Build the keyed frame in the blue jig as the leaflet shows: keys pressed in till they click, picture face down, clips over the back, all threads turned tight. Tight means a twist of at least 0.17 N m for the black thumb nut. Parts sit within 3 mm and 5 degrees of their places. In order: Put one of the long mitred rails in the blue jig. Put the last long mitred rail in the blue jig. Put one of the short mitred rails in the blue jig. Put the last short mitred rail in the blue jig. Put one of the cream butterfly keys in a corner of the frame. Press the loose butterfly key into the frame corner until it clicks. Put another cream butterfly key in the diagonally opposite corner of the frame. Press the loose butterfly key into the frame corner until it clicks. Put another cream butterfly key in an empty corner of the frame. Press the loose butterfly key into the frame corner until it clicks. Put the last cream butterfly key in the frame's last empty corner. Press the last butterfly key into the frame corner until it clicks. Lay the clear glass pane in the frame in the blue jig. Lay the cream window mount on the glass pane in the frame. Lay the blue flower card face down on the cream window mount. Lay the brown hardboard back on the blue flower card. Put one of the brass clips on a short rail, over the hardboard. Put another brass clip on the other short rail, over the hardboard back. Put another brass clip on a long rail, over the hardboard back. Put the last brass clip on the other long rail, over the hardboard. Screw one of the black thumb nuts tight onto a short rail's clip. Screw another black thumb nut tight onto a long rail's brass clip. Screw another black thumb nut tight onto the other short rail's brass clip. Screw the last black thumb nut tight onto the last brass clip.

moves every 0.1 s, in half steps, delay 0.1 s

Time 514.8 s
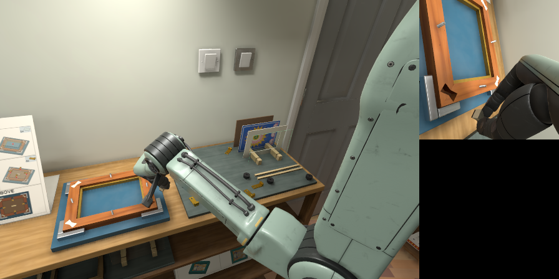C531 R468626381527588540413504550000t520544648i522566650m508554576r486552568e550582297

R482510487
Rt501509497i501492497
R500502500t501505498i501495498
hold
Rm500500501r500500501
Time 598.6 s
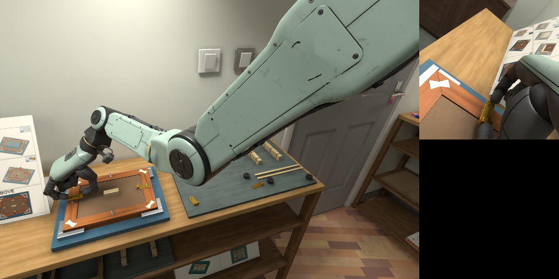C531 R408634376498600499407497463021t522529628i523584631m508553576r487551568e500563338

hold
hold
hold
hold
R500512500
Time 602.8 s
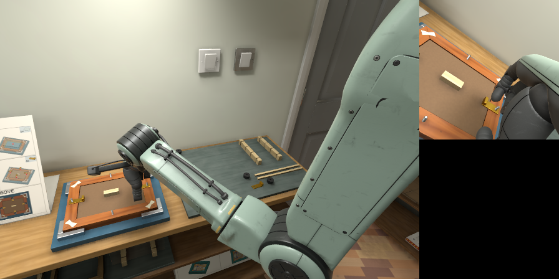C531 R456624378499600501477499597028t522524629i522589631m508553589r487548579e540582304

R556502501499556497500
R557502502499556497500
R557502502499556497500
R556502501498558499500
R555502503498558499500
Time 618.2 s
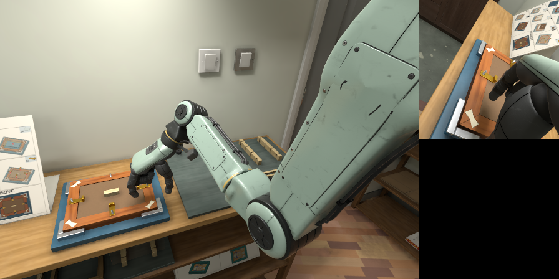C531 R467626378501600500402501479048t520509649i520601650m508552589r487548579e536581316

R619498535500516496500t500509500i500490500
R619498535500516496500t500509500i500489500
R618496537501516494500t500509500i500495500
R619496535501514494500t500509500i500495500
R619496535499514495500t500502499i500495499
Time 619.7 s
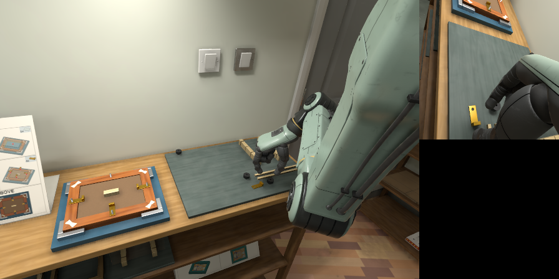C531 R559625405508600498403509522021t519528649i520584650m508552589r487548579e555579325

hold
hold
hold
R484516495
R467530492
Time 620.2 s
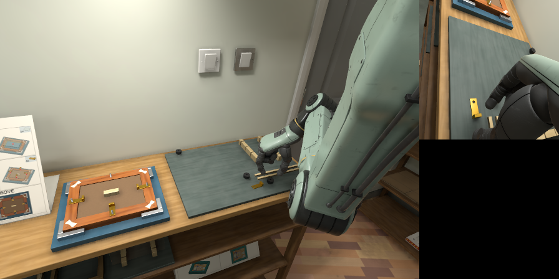C531 R560626406510600498403510522021t519528649i520584650m508552589r487548579e556579326

R467540492
R480542495
R493540496
R503534499
R504520500
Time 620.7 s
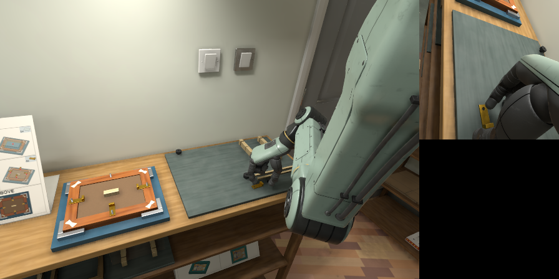C531 R555637404510599498403510522021t519528649i520584650m508552589r487548579e554580322

hold
hold
hold
R500502500
R499506502
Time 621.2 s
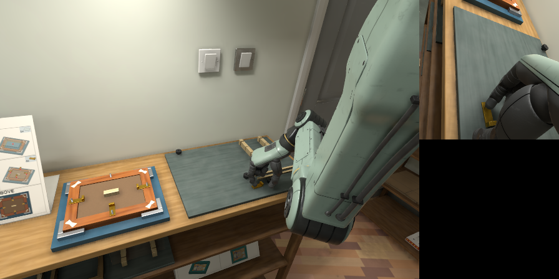C531 R555638404510599498403510522021t519528649i520584650m508552589r487548579e554580322

R490506501
R483502501
R484496500
R488490500i499502500
R500482504
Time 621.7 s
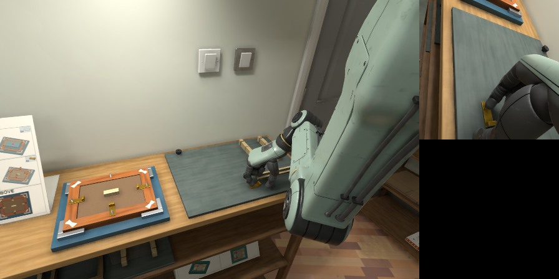C531 R552638404510599498403510522021t519528649i520584650m508552589r487548579e553580322

R509478508
R515480509
R514484508
R507490504
hold
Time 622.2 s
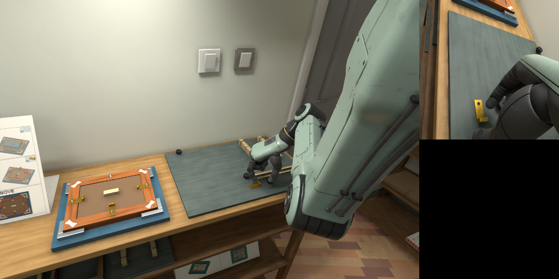C531 R555634406510600498403510522021t519528649i520584650m508552589r487548579e554579324

hold
hold
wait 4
R503498499501518503500t500504500i500497500
R505496499502538504500t500505500i501495500
R508494495502548504500t500501500i500499500
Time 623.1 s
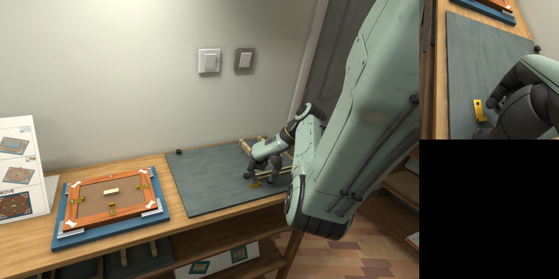C531 R555633406509600497404509527020t520529649i520584650m508552589r487548579e554580323

R508492495501552505500t500505499i500495499m500500499r500500499
R507492497504554505500t500501500i500499500m500501500r500500501
R507494497505554503500t500502500i500498500r500500501
R505494496505554503500t500505499i500495499m500500499r500500498
R505494496505552503500t500499500i500499500m500500501r500500499
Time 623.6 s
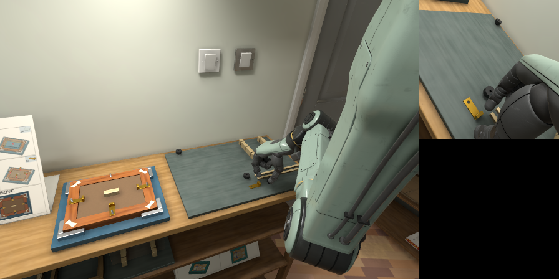C531 R556632405503600497429504570014t520533649i520580650m508553589r487548580e550582310

R505494496505548503500t500498500r500500501
R505494496504540500500
R503498499503522499500r500500501
R500500500
hold
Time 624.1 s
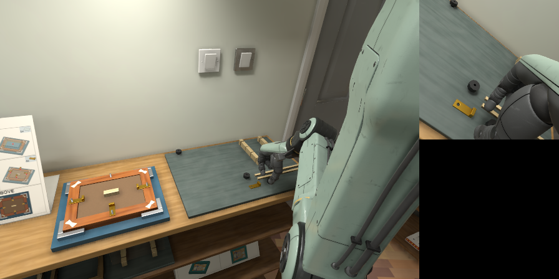C531 R558630405500600500461500592014t520533648i520579650m508552590r487548580e546583299

R500500500500500500500
hold
R497502501
R487510511
R479520520
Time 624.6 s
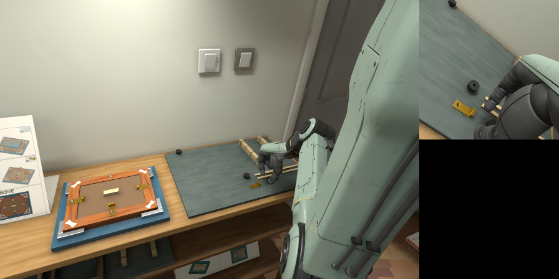C531 R557630405500600500461500592014t520533648i520579650m508552590r487548580e546583298

R480530518
R487536511
R494536506
R499530502
R501516498
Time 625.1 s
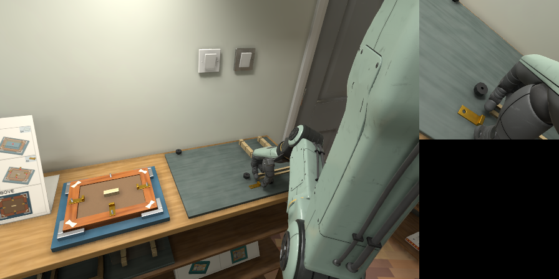C531 R553638409500600499461501592014t520533648i520579650m508553590r487548580e546583300

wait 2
R500502500
Rt500501500i500499500
Rt500504500i500496500
hold
Rt500504500i501495500
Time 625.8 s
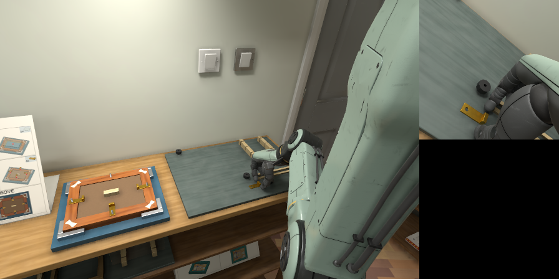C531 R553640409500600500461500592012t520534648i520579650m508553590r487548580e546583300

Rt500504500i501495500
Ri501495500
Rt500503500i501494500
Rt500504500i501494500
Rt500501500i500497499
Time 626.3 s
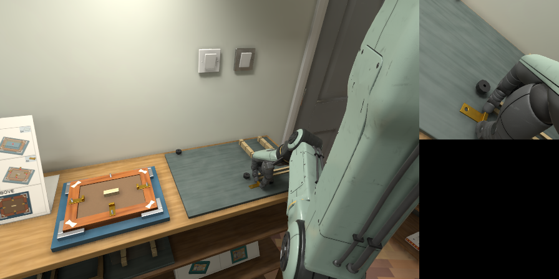C531 R553640409500600500461500592004t520540649i521573651m508553590r487548580e546583300

R499504497t500504499i501494498m500500499r500500499
Rt500508497i501490496m500500496r500500496
Rt501512496i502486495
R499500497i502487496m500500496r500500496
R500486500m500500496r500500497
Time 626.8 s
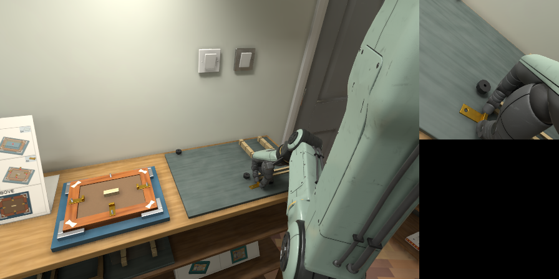C531 R553640409500600500461500592002t519540648i521571650m508553586r487548577e546583300

R500472500m500500496r500500497
R500466500m500500496r500500497
R500468500m500500496r500501497
R499480502
Rm500500497r500501497
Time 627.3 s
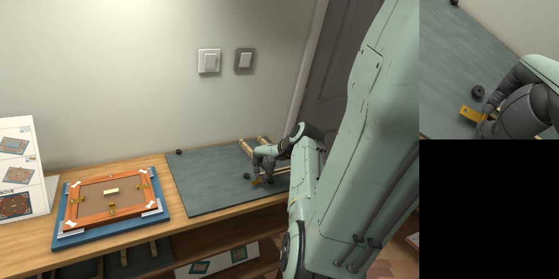C531 R553634408500600500461500592002t519541648i521570650m508553580r487549572e546583300

Rm500501497r500501497
hold
R498498499500502500500m500501498r500502498
R482498496500512500500
R462498493500524500500
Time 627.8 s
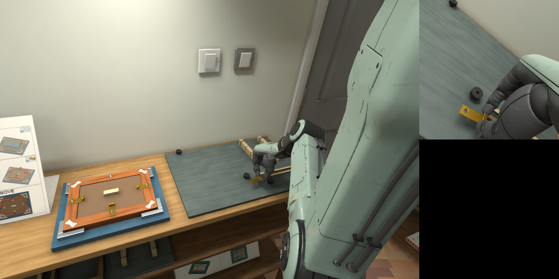C531 R553633408500600500461500592002t519541648i521570650m508554576r487551568e546583300

R449498492499532502500
R444496492501536503500
R442498491502538501500
R445496490502536501500
R447496491502536501500
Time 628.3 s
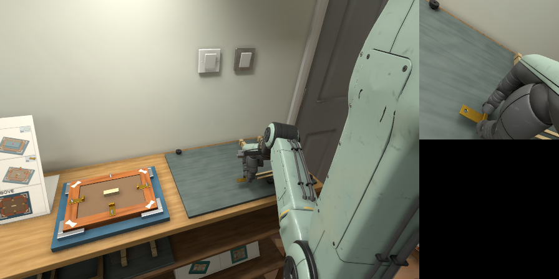C531 R540633406499600500490500600003t519541648i521570650m508554576r487552567e546582291

R445498490501536503500
R442498491501536503500
R441496492501536503500
R441496492501538503500
R438496490501542503500
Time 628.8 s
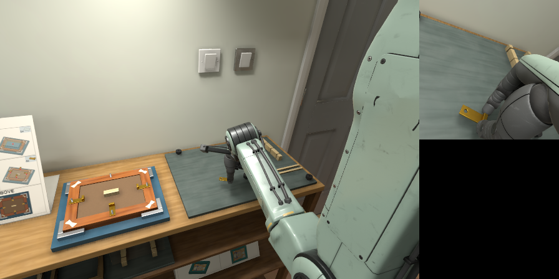C531 R523631403498600501528499596003t519541648i521570650m508554576r487552567e549582293

R432496489501546503500
R426498487501548503500
R418496488499552502500
R417504487499550502500t503512496i502488496
R418516488499546502500
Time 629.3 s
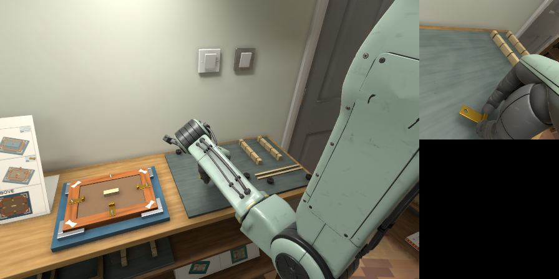C531 R505631400498600504564498577003t519541648i521571650m508554576r487552567e543582304

R438530490499532502500
R461540495499516502500
R483538497497506501500
R496528500
R500514500499500502500
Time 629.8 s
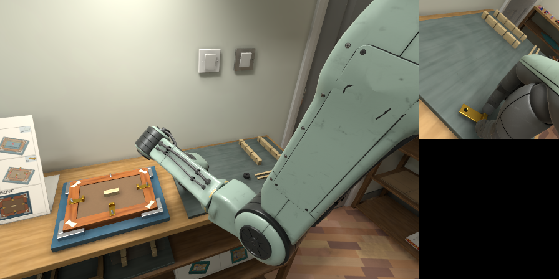C531 R491639398499600505581498558002t521541648i522571650m508554576r487552567e531580314

R500504500
hold
hold
R500500500t501511497i502489496
Rt500505499i500495499
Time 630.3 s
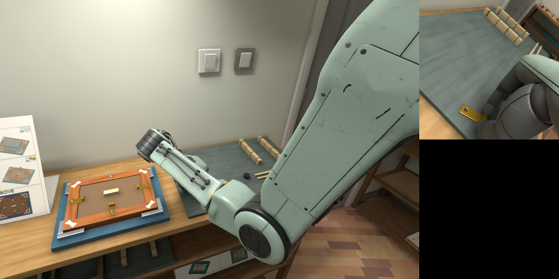C531 R491640398498600505581499558002t521541648i522571650m508554576r487552567e531580314

Rt500499500i499500500
Ri500501500
hold
Rt501500500i500501500
Rt501498500i500502500
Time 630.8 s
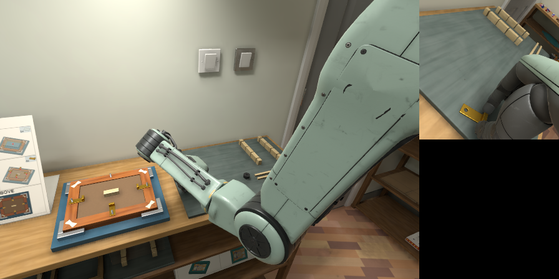C531 R491640398498600504581499558005t520539648i521572650m508554576r487552567e531580314

Rt500494500i499507500m500500502r500499502
Rt499493500i499508499r500498506
Rt499496500i499505499m500498508r500499506
Rt499499500i499501500m500496507r500499507
R500488500m499499508r500499506
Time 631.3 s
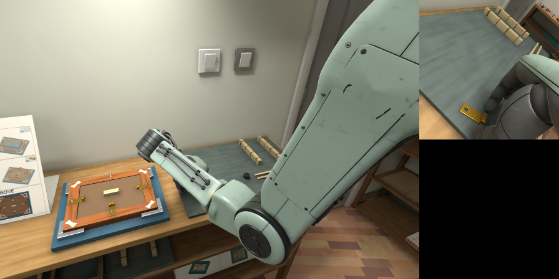C531 R491640398498600504581499558015t520533648i520580649m508553581r487550573e531580314

R500472500m499501506r500498505
R497458493498498499500i500499500r500499503
R492452486497494498500m500500503
R487464478495492497500m500500502
R485484474492490498500
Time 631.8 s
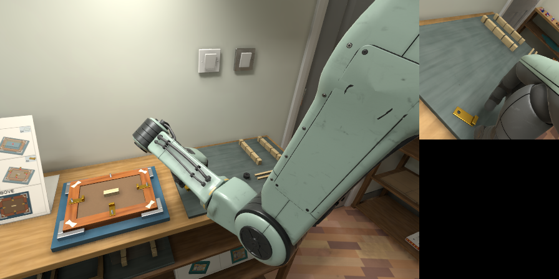C531 R490631396499600503579499561014t520533648i520580650m508552589r487548579e531580314

R490496482
hold
hold
hold
hold
R507510516500506500500
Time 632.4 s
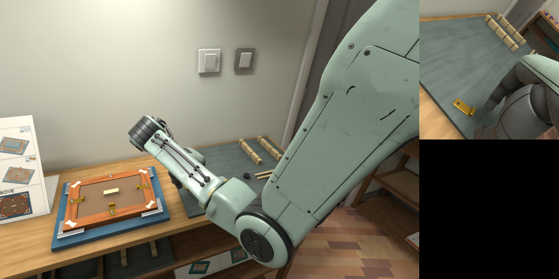C531 R488630393500600500577500564014t520533648i520580650m508552590r487548579e531581313

R513520529500512500500
R512530526500510500500
R508538517500506500500
R505536508
R502530501
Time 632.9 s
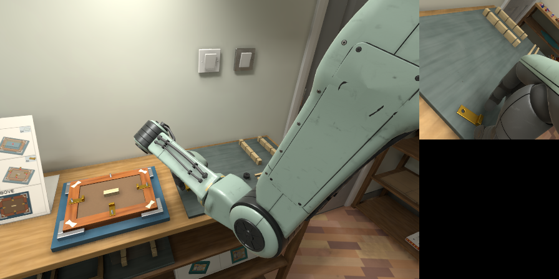C531 R491638398500600499582500558014t520533648i520580650m508552590r487548579e529580316

R500516500
hold
R500502500
hold
Ri500498500
Rt500504500i501495500
hold
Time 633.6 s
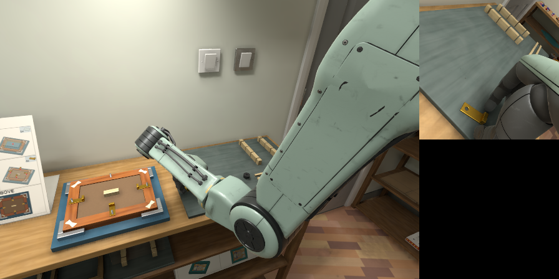C531 R491640398500600500581500558013t520533648i520579650m508552590r487548579e529580316

Ri501494500
Rt500503500i500494500
Ri501494500
Rt500503500i501493499
Rt500503500i501493499
